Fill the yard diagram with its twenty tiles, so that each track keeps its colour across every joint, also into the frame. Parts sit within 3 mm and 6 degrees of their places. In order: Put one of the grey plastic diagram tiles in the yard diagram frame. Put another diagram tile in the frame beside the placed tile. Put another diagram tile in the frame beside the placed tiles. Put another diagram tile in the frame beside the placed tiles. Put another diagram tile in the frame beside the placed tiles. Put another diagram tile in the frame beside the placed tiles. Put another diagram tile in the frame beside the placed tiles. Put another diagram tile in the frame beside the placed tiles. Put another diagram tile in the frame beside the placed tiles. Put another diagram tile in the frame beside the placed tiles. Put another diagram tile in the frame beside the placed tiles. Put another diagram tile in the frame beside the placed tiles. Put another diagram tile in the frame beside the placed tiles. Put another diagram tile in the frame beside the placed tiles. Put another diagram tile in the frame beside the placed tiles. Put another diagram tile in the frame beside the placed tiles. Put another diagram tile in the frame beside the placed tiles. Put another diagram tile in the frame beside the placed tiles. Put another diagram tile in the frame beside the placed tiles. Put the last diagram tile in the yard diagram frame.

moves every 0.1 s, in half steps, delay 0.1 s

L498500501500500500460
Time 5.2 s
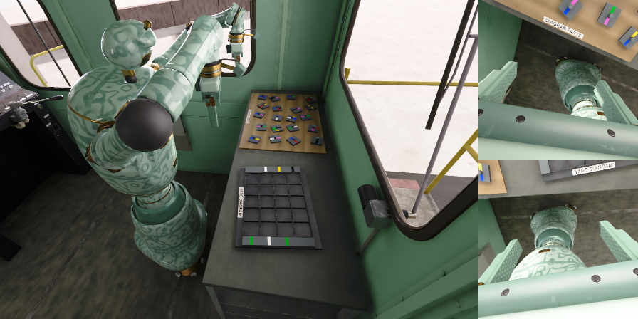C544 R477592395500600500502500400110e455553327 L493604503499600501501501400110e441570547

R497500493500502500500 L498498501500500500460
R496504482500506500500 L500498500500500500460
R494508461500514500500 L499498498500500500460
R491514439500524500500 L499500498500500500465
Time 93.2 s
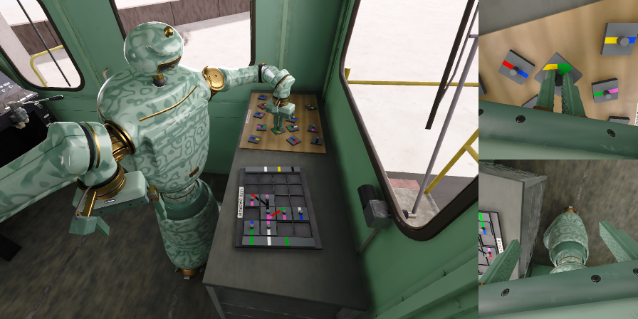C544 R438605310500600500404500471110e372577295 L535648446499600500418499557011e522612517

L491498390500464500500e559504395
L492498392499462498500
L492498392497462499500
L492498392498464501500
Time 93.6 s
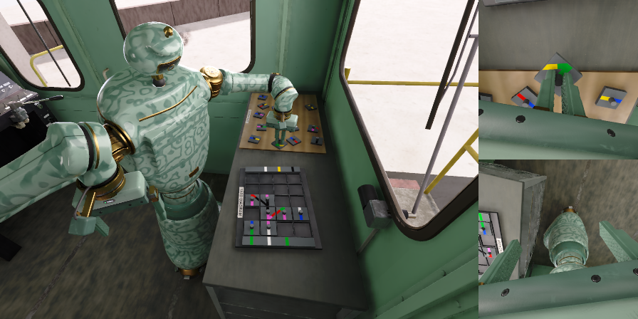C544 R438605309500600500404500471110e372577295 L534648425500600501407500537011e535615494

L492498392498464501500
L491500390498462501500e512498394
L489500391498462501500e504500395
L490500393497462499500e497496399
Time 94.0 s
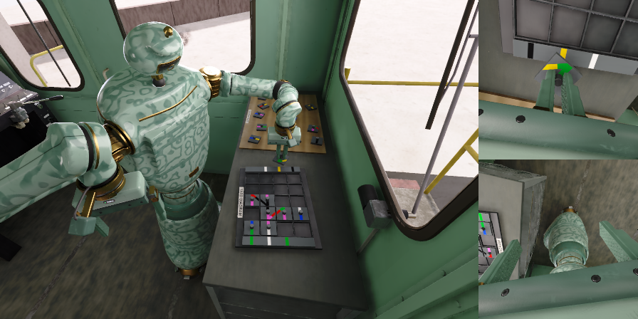C544 R438605309500600500404500471110e372577295 L532648399500600501400500508011e540613470

L492500392497462499500e489494400
L492502392496464502500
L493504394496464502500
L494512402497462499500
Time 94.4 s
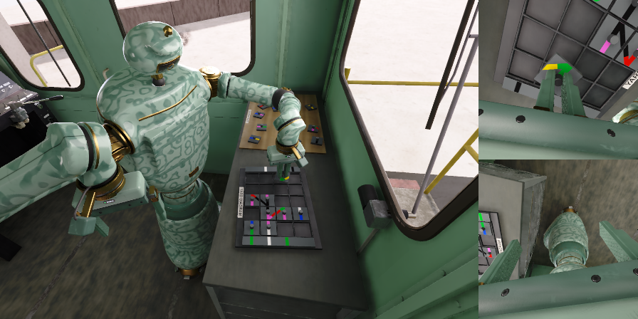C544 R438605309500600500404500471110e372577295 L531648379500600501401500484011e538611448

L493522415497464499500
L496528445496472500500
L498528477496482502500
L500518496498490501500e495522498
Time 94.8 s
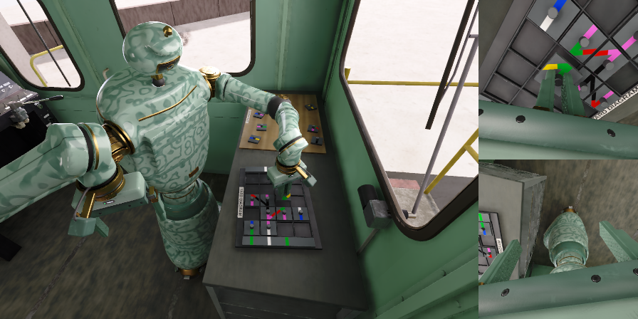C544 R438605309500600500404500471110e372577295 L529653361501600500408501460011e532610432

L500508500e498514501
hold
hold
L501506502
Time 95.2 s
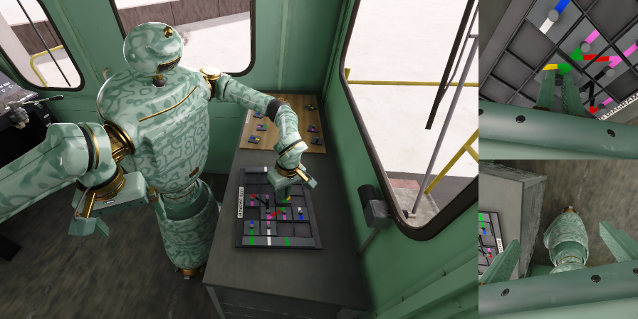C544 R438605309500600501404500471110e372577295 L529654361501600500410501457011e532613432

L501514502500502500500
L498516501
L498516501
L498514501
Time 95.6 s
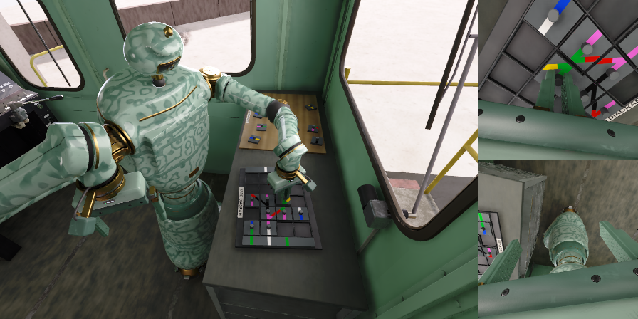C544 R438605309500600500404500471110e372577295 L530657361501600500409501458011e531615432

L500510500
L500506500
hold
hold
L501500502500500500519
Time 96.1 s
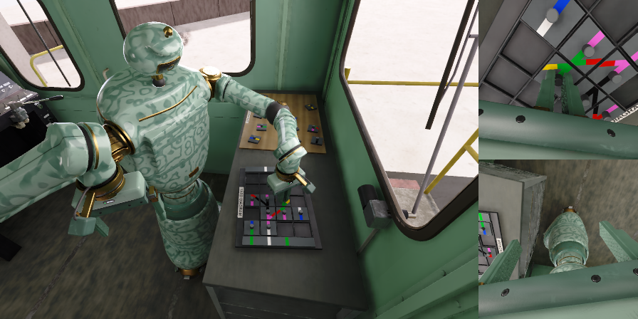C544 R438605309500600500404500471110e372577295 L529659361501600500409501458011e531616432

hold
hold
hold
L498492501
L498482501
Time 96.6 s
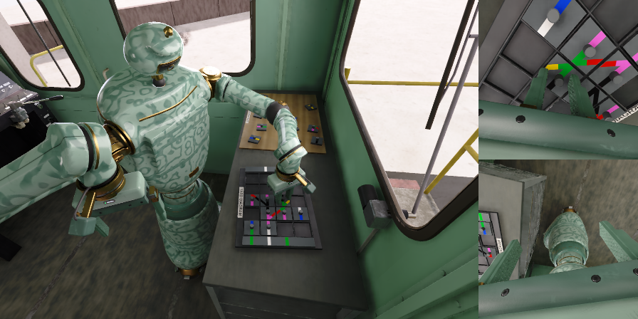C544 R438605309500600500404500471110e372577295 L530659361501600500409501458030e531616432

L502468514498502501500
L507458536498508501500
L513462564500518500500
L519476588502530499500
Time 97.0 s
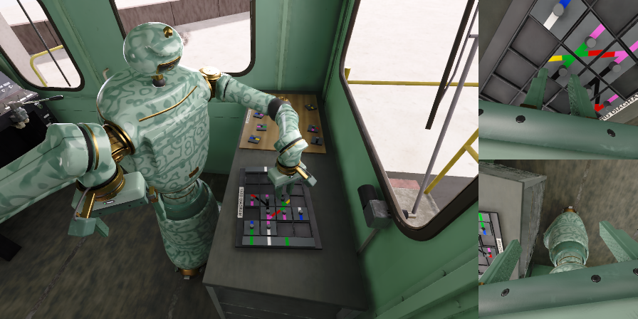C544 R438605309500600501404500471110e372577295 L530654364500600499408500460030e534613436

L522488600500536500500e525510592
L524496603501538502500e518518597
L523500606501540502500e512516597
L523500606502540499500e506514598
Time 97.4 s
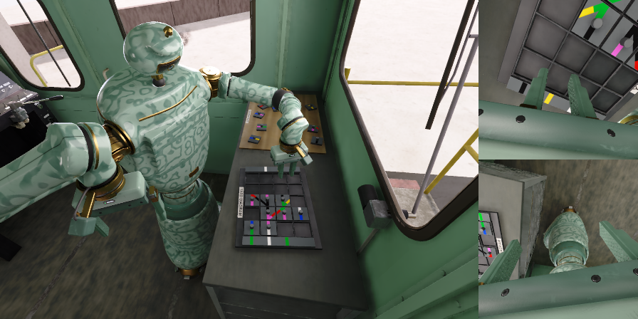C544 R438605309500600501404500471110e372577295 L534650381500600499402500480030e539614454

L523500606502540499500
L522502604503540501500
L524502603503540501500
L524500605502540499500
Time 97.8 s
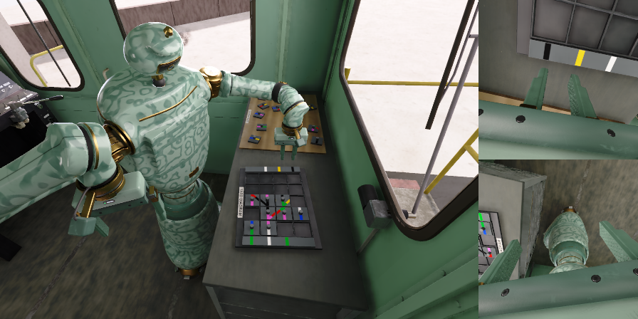C544 R438605309500600501404500471110e372577295 L540650406500600499401500512030e539616475

L523500606500540500500e470508596
L523500606500540500500e464508592
L523502606502538499500e461502589
L523502606502538499500
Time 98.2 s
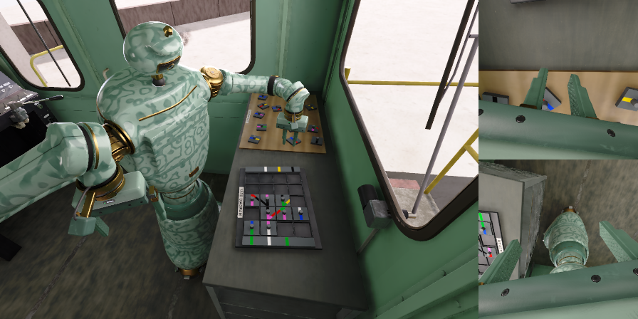C544 R438605309500600501404500471110e372577295 L545650428500600499409500540030e533618496

L524500605502540499500
L524500605502540499500
L523502606500538500500
L521502607500538500500
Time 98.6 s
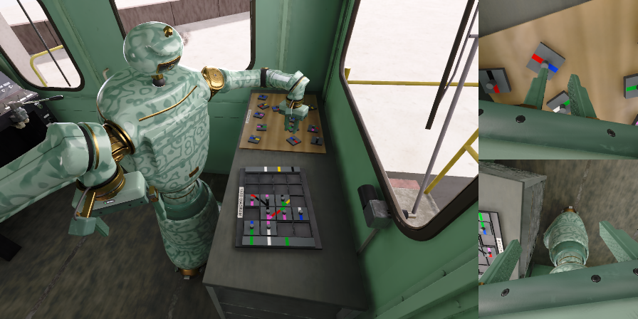C544 R438605309500600501404500471110e372577295 L550650450500600500424500565030e523615515

L521500602502538499500
L522498595502538499500e446342546
L523500588501540497500
L523504586501538497500
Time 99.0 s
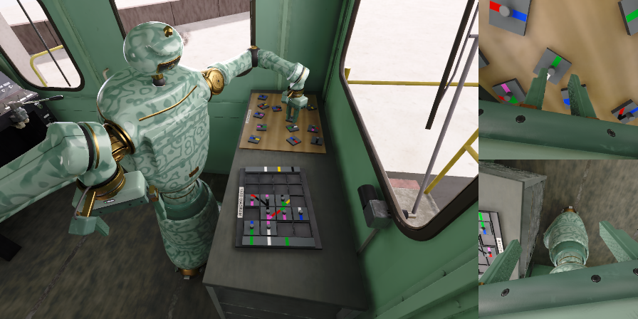C544 R438605310500600500404500471110e372577295 L554651469499600500441499581030e511591529

L518512575499534498500
L508516549500526500500
L503514523500516500500
L501508506
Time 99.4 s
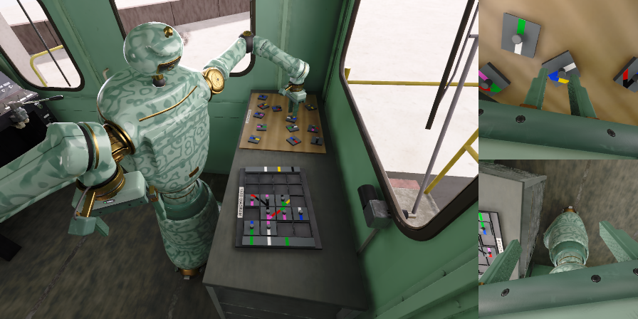C544 R438605310500600500404500471110e372577295 L558653487499600500466500594030e505580531

hold
hold
hold
L499512503
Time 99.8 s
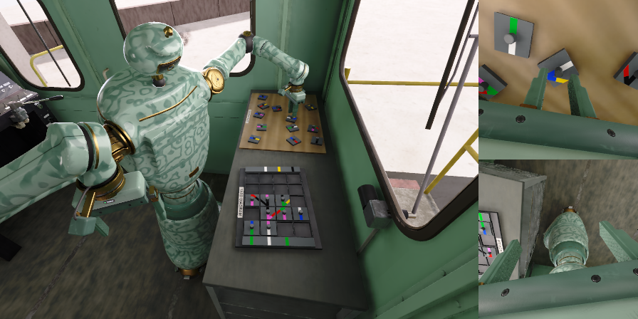C544 R438605309500600500404500471110e372577295 L558654488499600500468500595030e504580532

L499524503
L499526503
L498520501
L500510500
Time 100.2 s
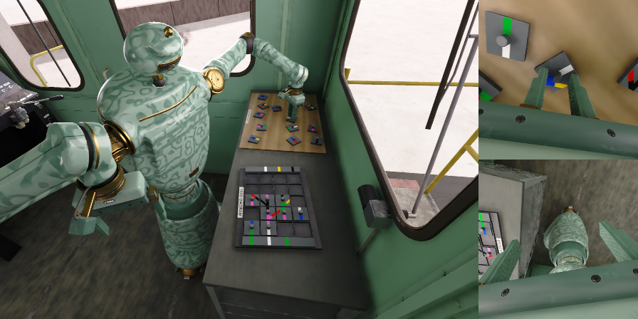C544 R438605309500600500404500471110e372577295 L558659488499600500468500595030e505581532

L499504498
hold
L498500501500500500470
L500498500
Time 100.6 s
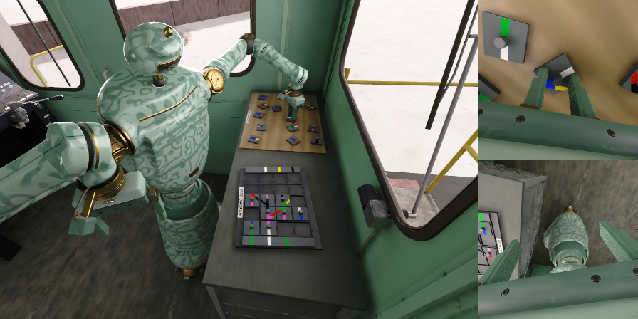C544 R438605309500600500404500471110e372577295 L558660488499600500468500595030e505582531

L500498500
hold
hold
hold
L500486500
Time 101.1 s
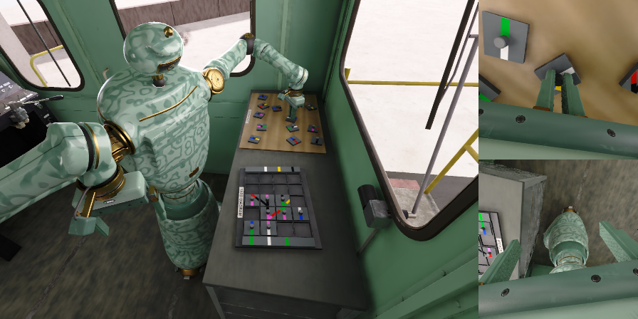C544 R438605309500600500404500471110e372577295 L558660488499600500468500595011e505582531

L498470496
L496454476500494500500
L492446453500486500500
L490460432500476500500
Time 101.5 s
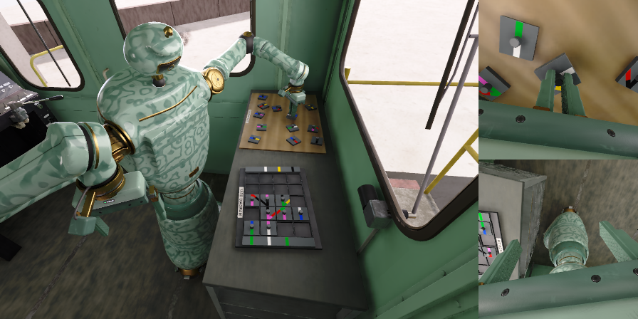C544 R438605309500600500404500471110e372577295 L558653484500600500465500594011e505581531

L488480418501468502500
L485492417499462503500e553650472
L487498421499460503500e553670452
L492498416500462500500
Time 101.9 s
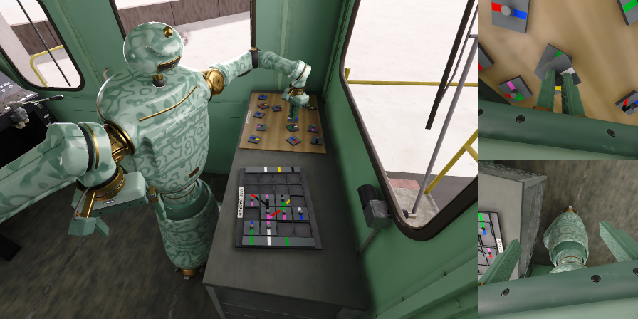C544 R438605309500600500404500471110e372577295 L555648468499600500444499583011e513597528

L491498401500462500500
L487498390500456500500
L485498386500450500500
L486498384500448500500
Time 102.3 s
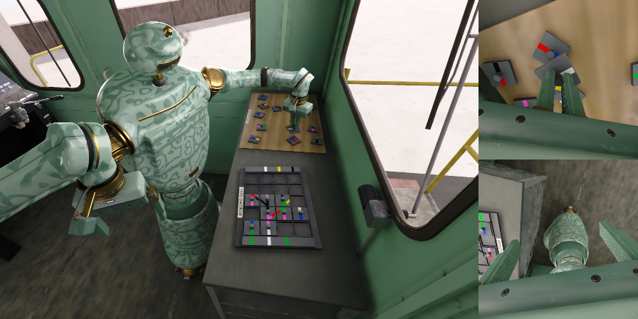C544 R438605309500600500404500471110e372577295 L553648447499600501422499562011e525615512

L486498384500448500500
L484498385500450500500
L484498385498450501500e533500400
L484498385497448499500e525500397
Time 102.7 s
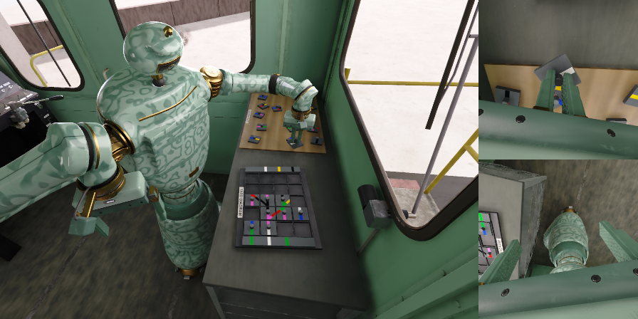C544 R438605309500600500404500471110e372577295 L550648425500600502406499534011e536615491

L485500386497448499500e518494398
L484500385498448501500e511490397
L484500385498448501500e503488394
L486500384498448501500e496486392
